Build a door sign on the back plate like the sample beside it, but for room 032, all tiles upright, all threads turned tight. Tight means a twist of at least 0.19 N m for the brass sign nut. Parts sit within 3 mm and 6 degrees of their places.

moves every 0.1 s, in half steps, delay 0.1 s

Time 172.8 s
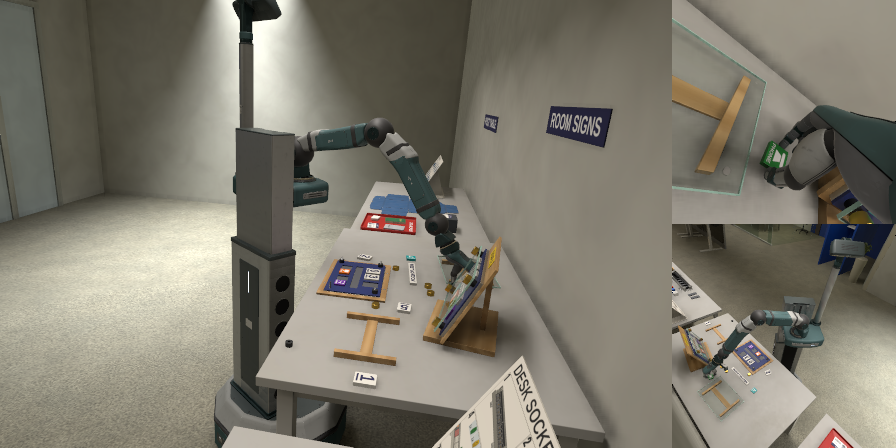C516 R616641582498600497588500452020t515521624i515570626m506543574e541522624

Rt500506499i501493498m500500498
Rt500510498i501490498m500500497
Ri501490498m500500497
R500500500498498500500t501511498i501489498m500500497
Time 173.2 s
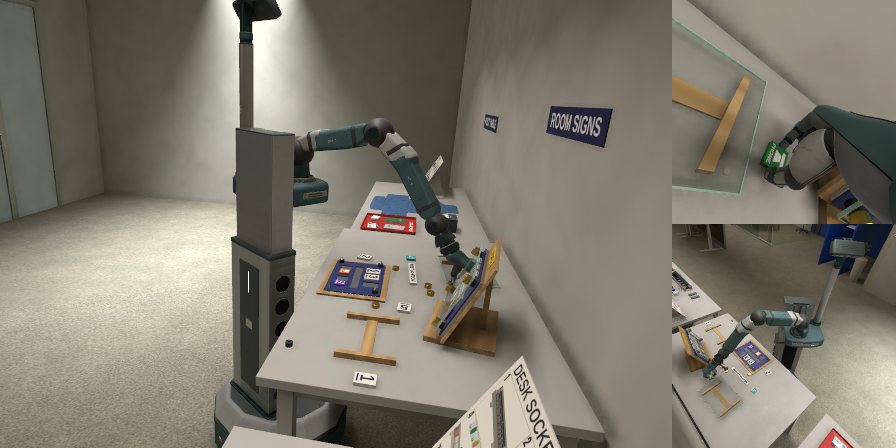C516 R616641582497600497588501452019t515522624i515569625m506543572e541522624

R502500502491486504500m500500497
R501502504480472508500m500500497
R501502506469458510500m500500497
R498502508463450511500
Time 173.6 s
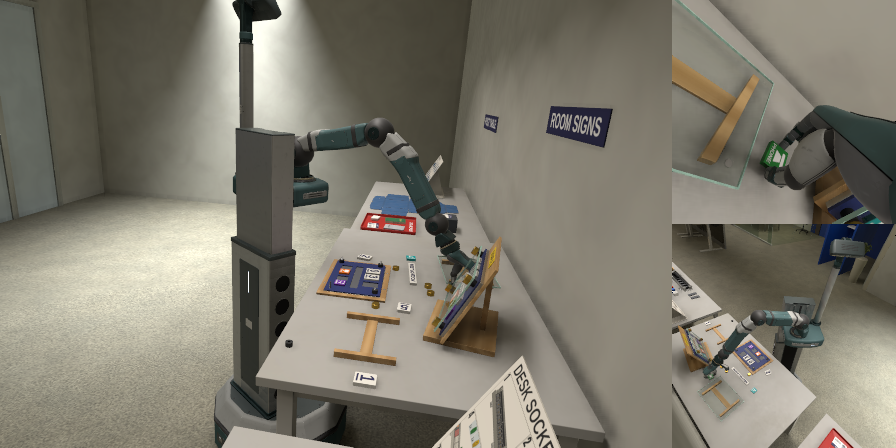C516 R616641582495599484595500468019t515522624i515569626m506543568e542521625

R498504508457448510500m500500497
R498504508456450506500
R498504508461458503500m500500497
R497504507467468500500
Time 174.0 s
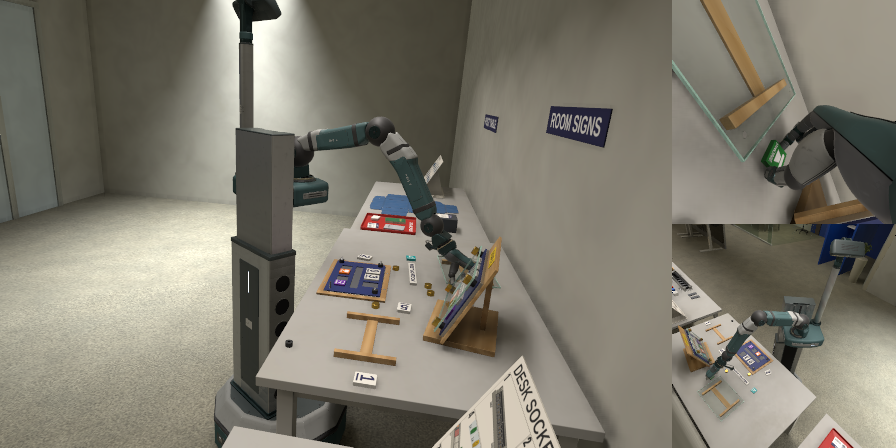C516 R616642582501589455600500502018t515522624i515569626m506543565e542521627

R497504504480482498500
Rt500511498m500501499
hold
hold
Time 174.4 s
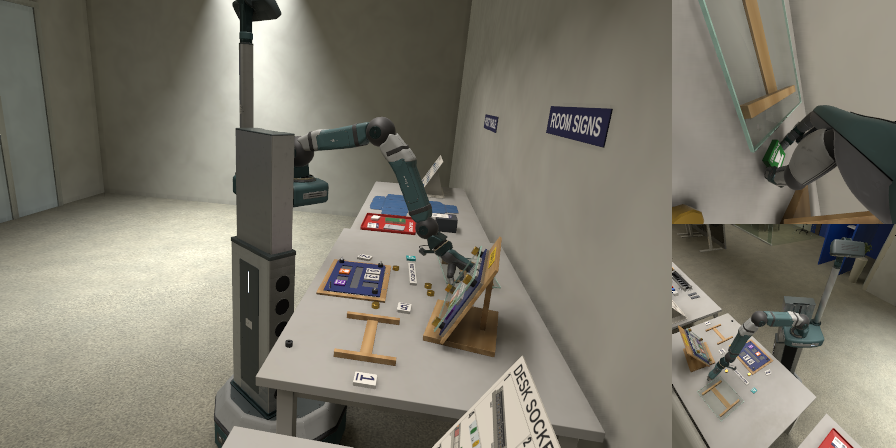C516 R616642583505585447599500510019t515523624i515569626m506544563e543521627

Rt500505499i501494499
Rt501500500i500499500m500499500
Rt500498500i500502500
Rt500496500i500504500
Rt500496500i500504500
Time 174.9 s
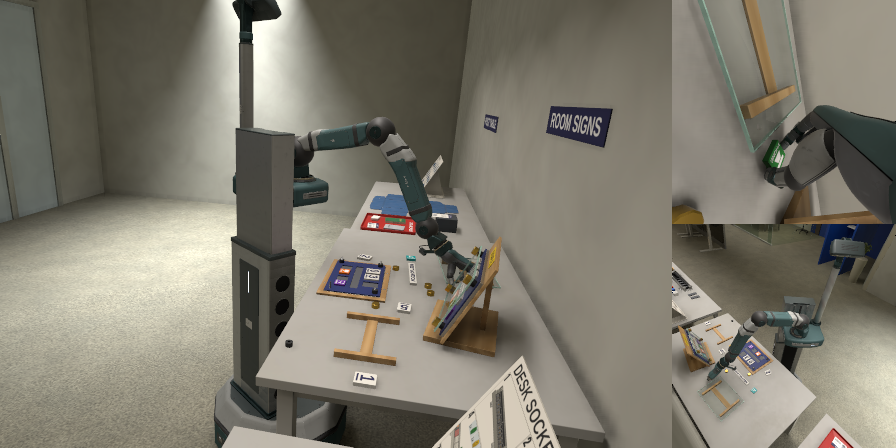C516 R616642583505585447599500510021t515521624i515570626m506544563e543521627

hold
Ri500503500
Rt501498500
Ri501503500
R500500500
R500488500
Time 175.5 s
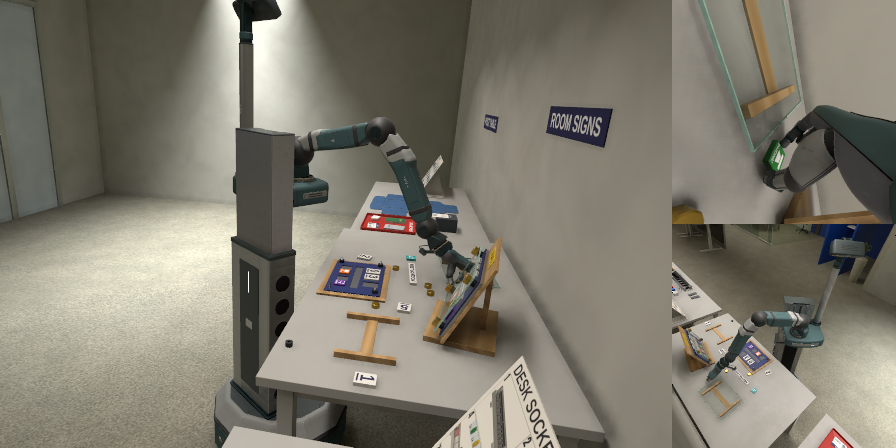C516 R615642583505585447600500510027t515517624i515575626m506543563e543521627

R500468500502500500500
R502462498512510500500t500502500m500500504
R503478494528526501500i500499500m500500506
R504494491543544498500t500502500m500500506
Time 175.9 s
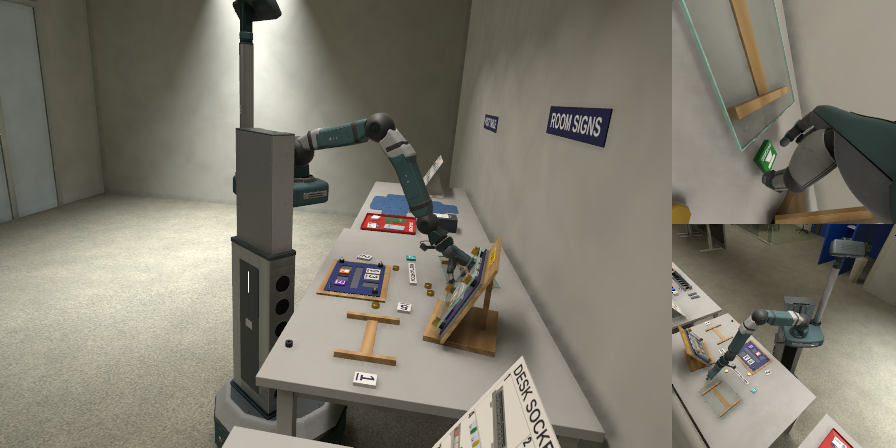C516 R616637583503588452600500505027t516517624i515576626m506543565e541517628

R502498488552556494500m500500506
R502496490553564490500m500500505
R498496491550568483500
R496500491545570478500m500500502
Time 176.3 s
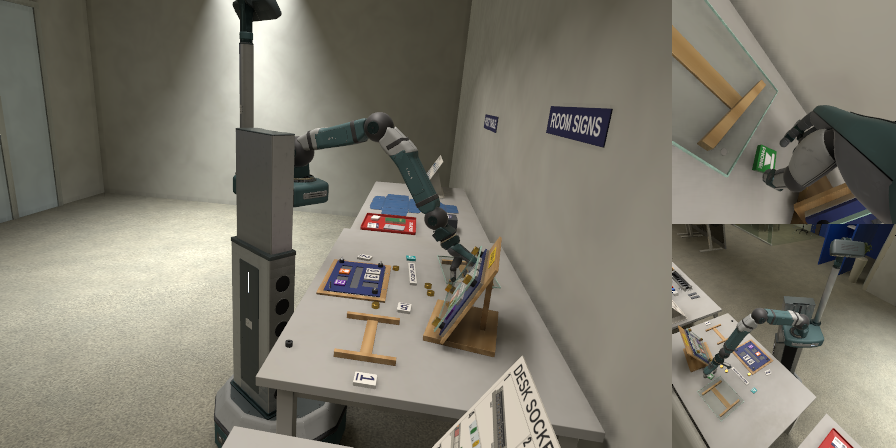C516 R616636582495599487594500465025t516518624i516575626m506543573e540517625

R494500491542572471500
R493502493541572465500
R491502494536568460500
R489504496533562455500
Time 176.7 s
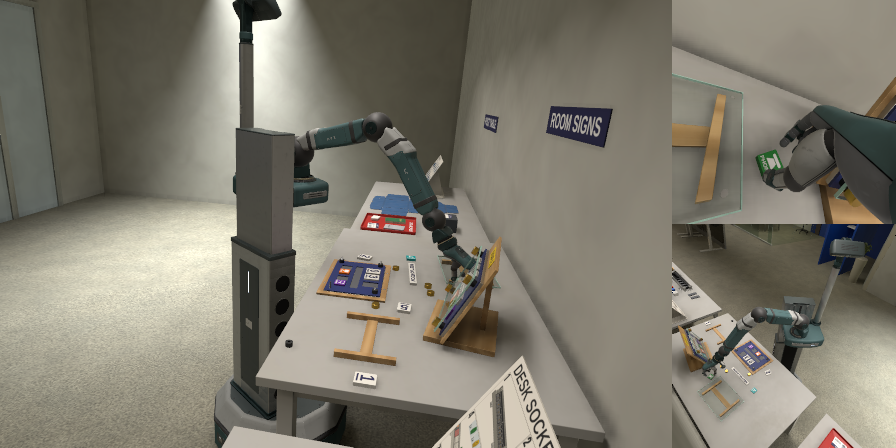C516 R616637582517598514565500424025t516518624i516575626m506543574e539517623

R488504498528558450500
R490504500523546454500
R491504502515532462500
R496502501509518475500
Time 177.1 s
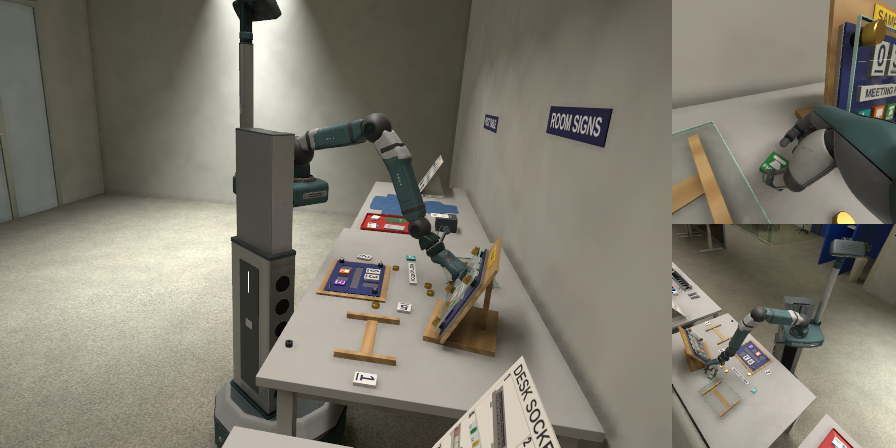C516 R615637581553583519533500406025t516518624i516575626m506543574e539519622

R498502500504508489500
R498502500501502496500
hold
R500500500
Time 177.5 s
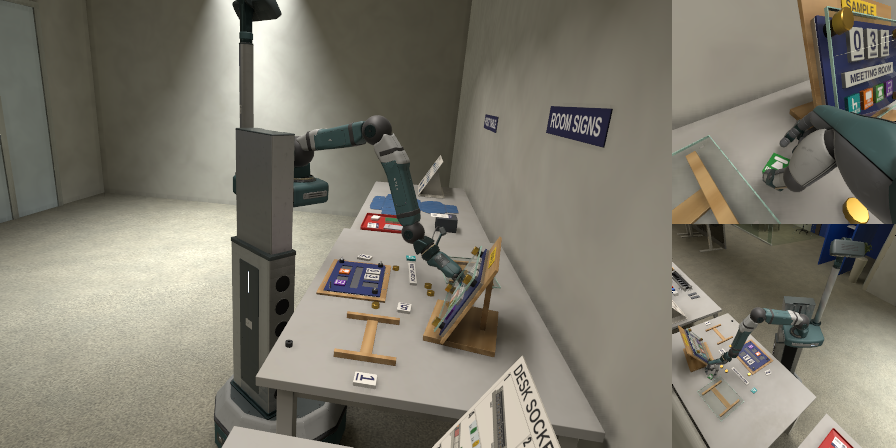C516 R614637581561578517528500404025t516518624i516575626m506543574e539520622

R500510500t500497500i500503500
R498530502
R496534501
R498520502
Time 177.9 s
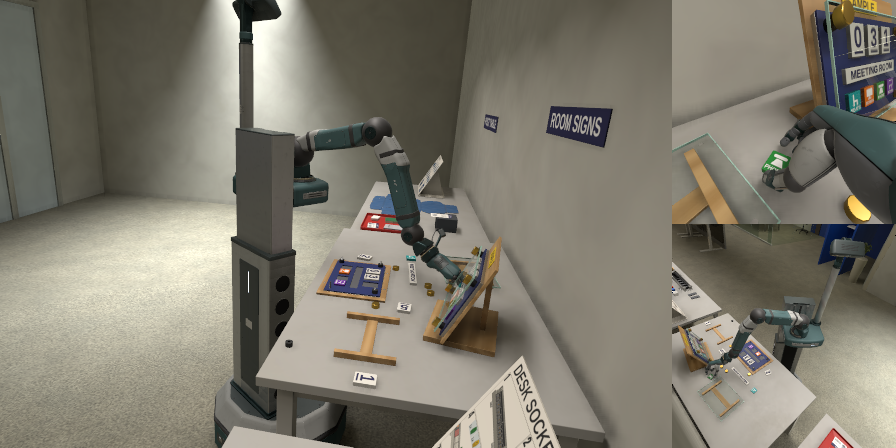C516 R614641582560578517528500404029t515516624i515577626m506543574e540523621

hold
Rt499500500
hold
Rt499505500i499495500
hold
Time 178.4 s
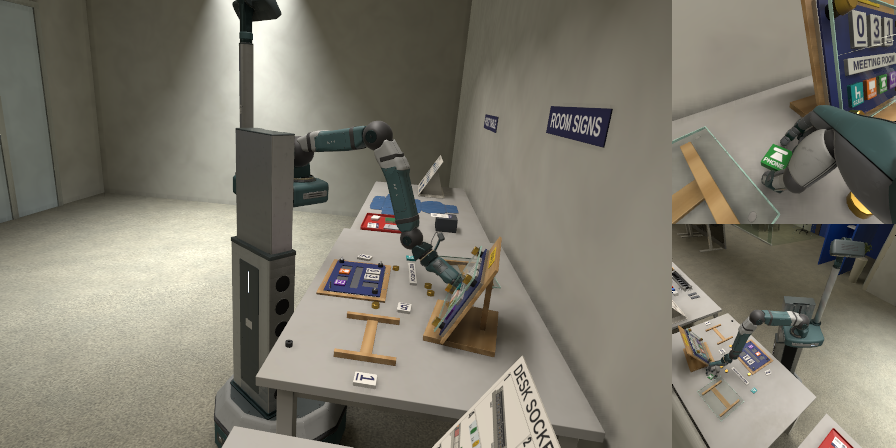C516 R614642582560578517528500404029t516516624i515578626m506543574e540524621

Ri500495500
Rt499504500i500494500
Rt499504500i500494500
Ri500494500
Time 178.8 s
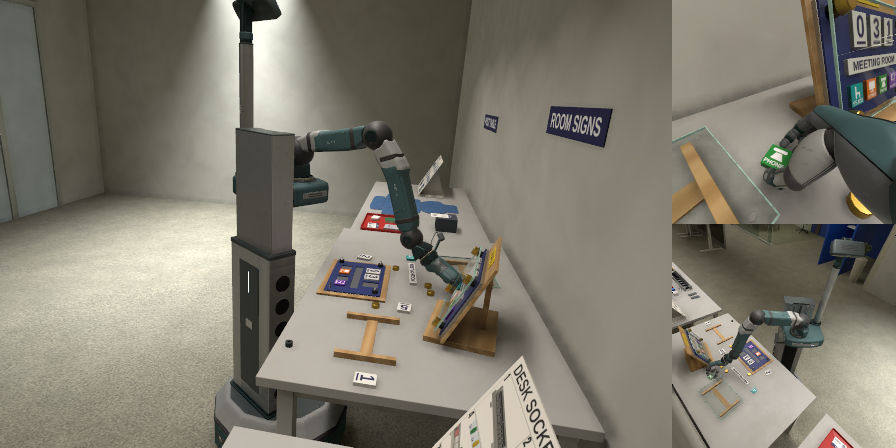C516 R614642582561578517528500404022t516520624i515571626m506543574e540524621

Rt499500500i500498500
Rt500504499i501494498
Rt500508498i501491497m500500497
R500502500t500511498i501489497
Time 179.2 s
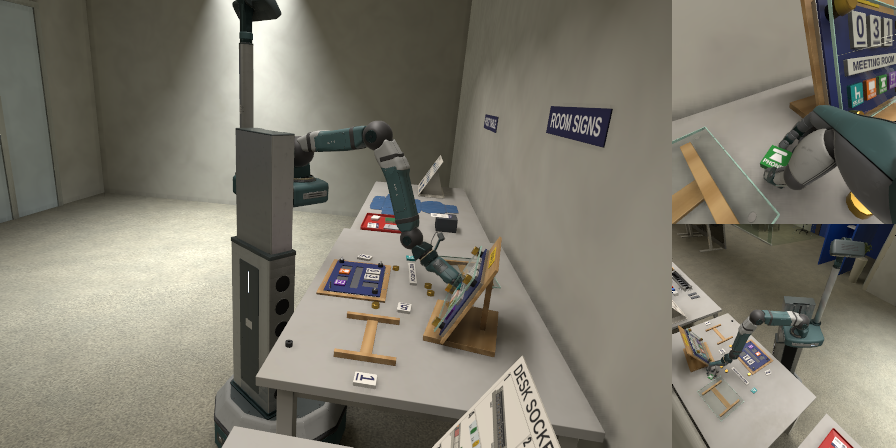C516 R614642582561578517528500404020t516521624i515569625m506543574e540524621

R500500498499496506500t500510498i501492498m500500497
R504498499495488517500t500508499i501493499m500500497
R507498497488476530500t500507499i501494499m500500497
R508496500482466539500t499505499i500496499m500500497
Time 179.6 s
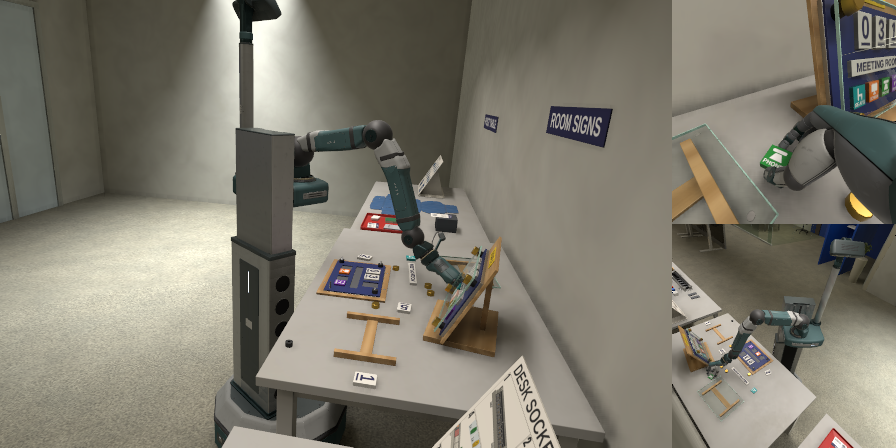C516 R614642582553583519533500406019t516522624i516568625m507543569e540522622

R508496500480458541500m500500497
R508498502478454539500t498504499m500501498
R508498502475452534500
R507498503474450532500
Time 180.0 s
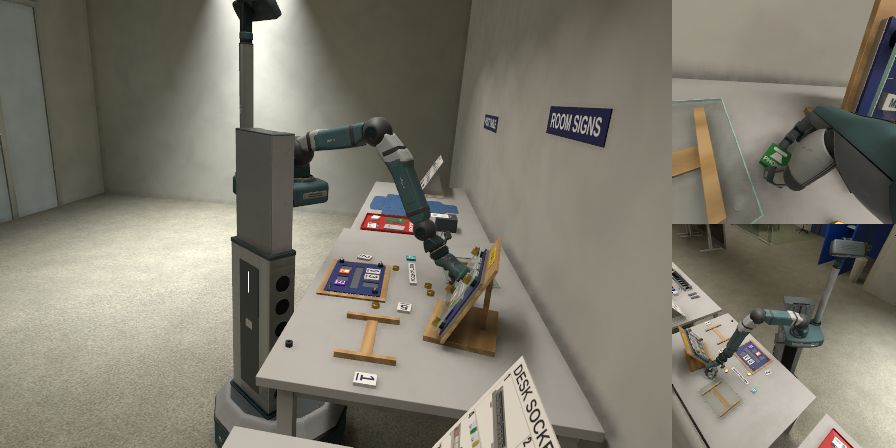C516 R615642582523596516559500419020t516522624i515569625m507544566e540521623

R507500505472450527500
R505500505471450523500
R505500505470450521500
R503500507468448518500
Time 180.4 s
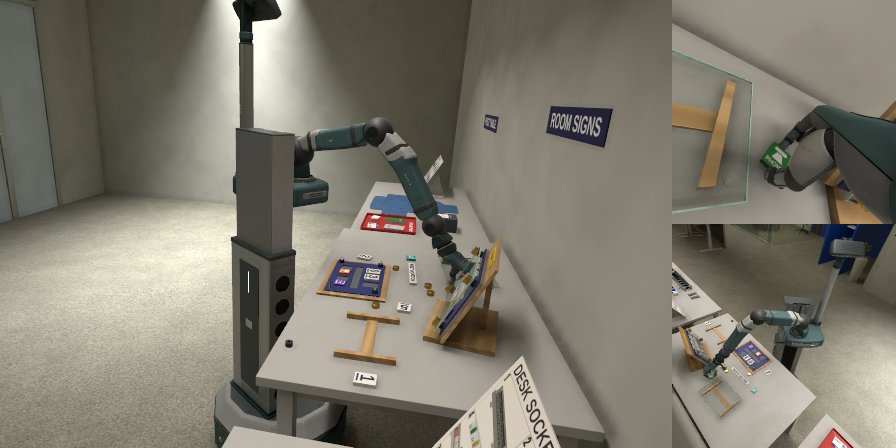C516 R615642582501600501584499445020t515521624i515569625m507544566e541521624

R502500509466448516500
R500502508465450514500
R500502508466454510500
R499502506470464507500
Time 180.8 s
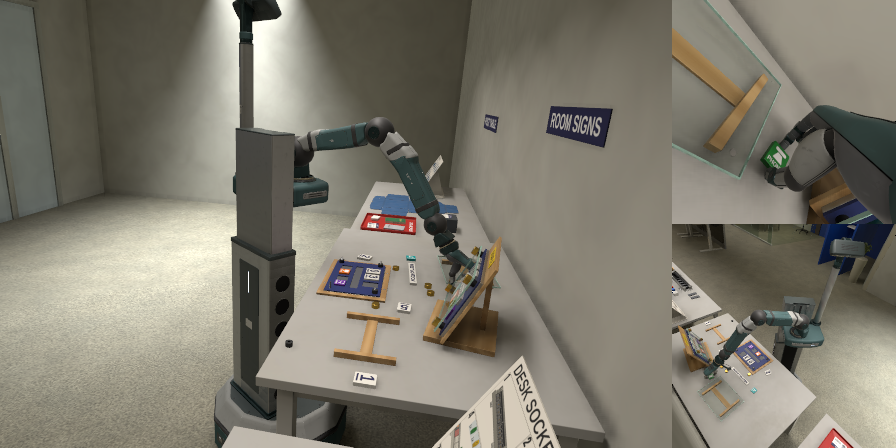C516 R615642582495597476598500478020t515521624i515569625m507544566e542521626

R499502504479476502500
Rt501505500i501496500m500500501
R500486502
R500462502500500500500
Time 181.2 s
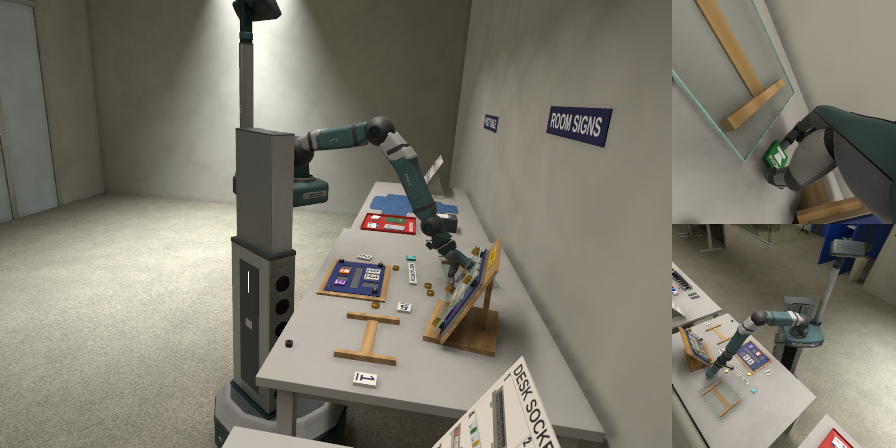C516 R615641582497593463600500493020t515521624i515569625m507544566e542520627

R500442500
R500438500
R500452500
R500476500
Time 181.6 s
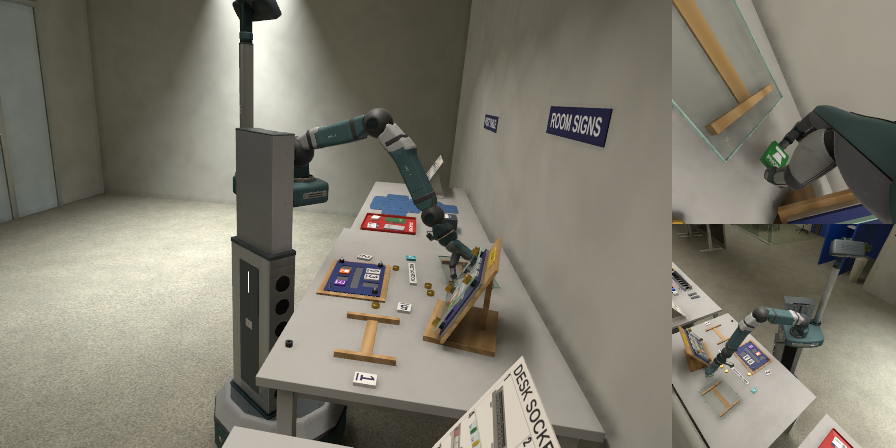C516 R615631583498593463600500493020t515522624i515569626m507544567e539511628

hold
hold
hold
R475496514
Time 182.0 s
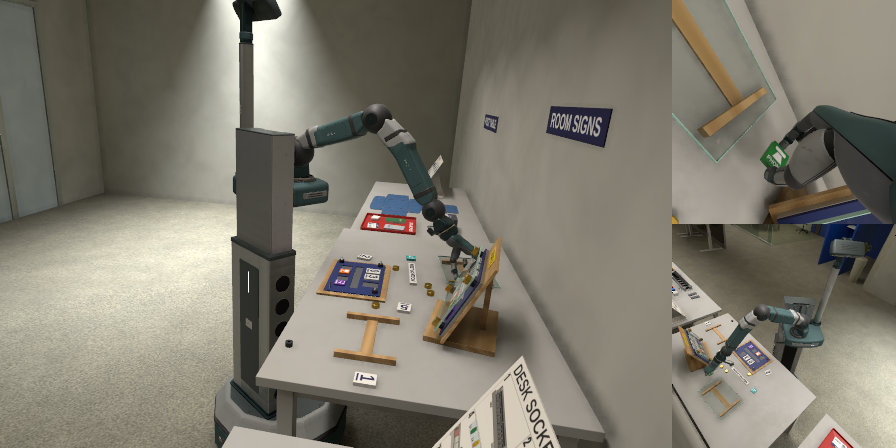C516 R615629583497593463600500493020t515522624i515569626m507544567e539511628

R449496531
R426494545
R415494551
R408494554t501505499i500494499
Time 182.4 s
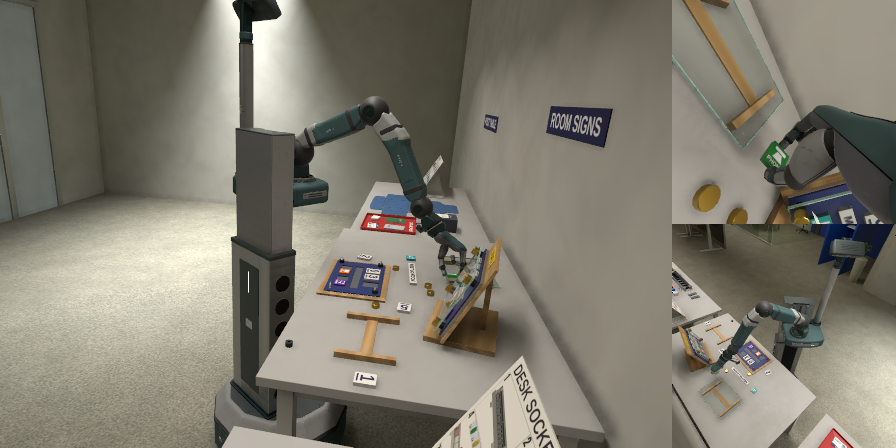C516 R602628591498593463600499493020t515522624i515569626m507544567e535502631

R406496555t501506499i500493499m500500499
R406496555t501508498i500492498m500500498
R411494552t501509498i501491498m500500497
R422496546500498502500t501510498i502490498
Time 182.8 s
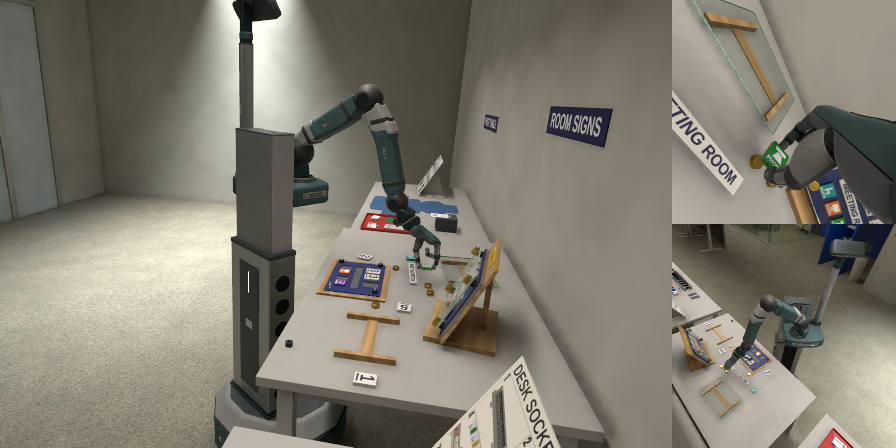C516 R583627602498593463600499493019t516522624i515569625m507544565e530493634

R438496535m500501498
R464498520t501508498i501492498
Rt500505499i500495499
R498502500t500504499i500496499m500500501
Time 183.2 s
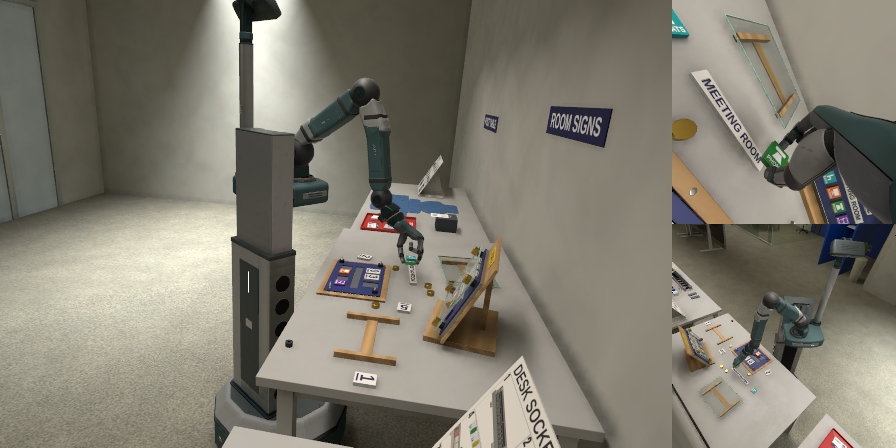C516 R575626607498593463600500494020t516522624i515569625m507545563e528490635

Rm500499502
Rm500499503 B499500499
B495500493
B488500481
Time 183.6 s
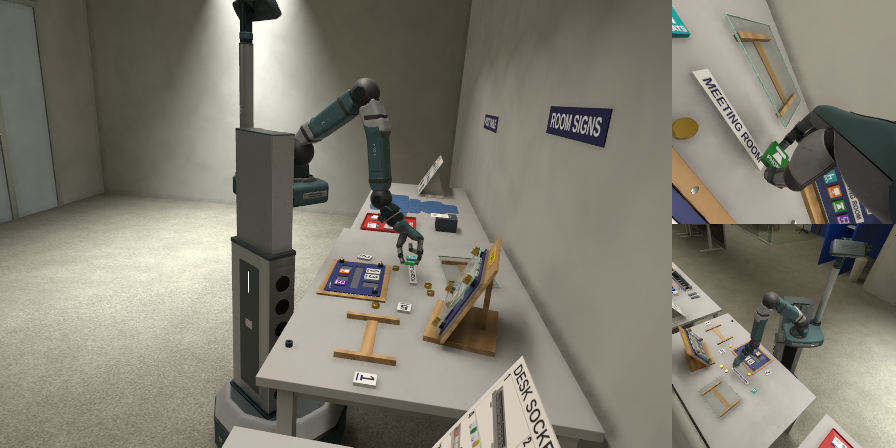C516 R574626606497593463600500493020t516522624i515569625m507544566e528491634

R498498498 B479501467
B470501454
B462502443
R498500498 B456502434
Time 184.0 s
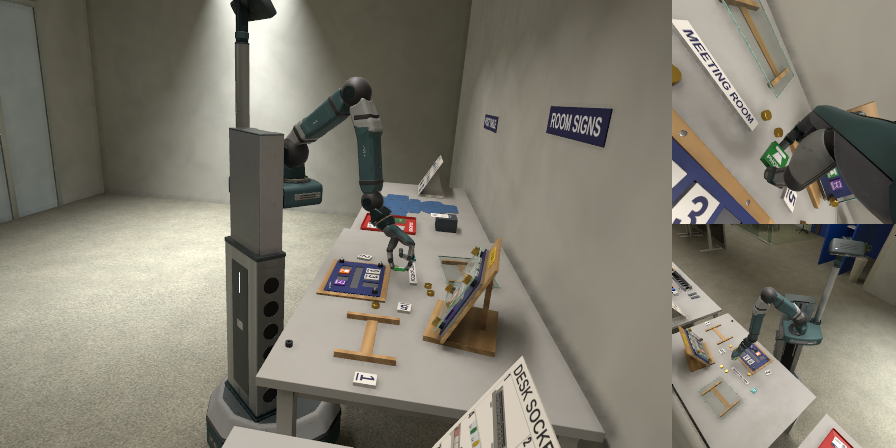C516 R558626585493593464598500481020t516522624i515569625m507544566e515490619

B452503427
B449503423
B448504420
B449504422
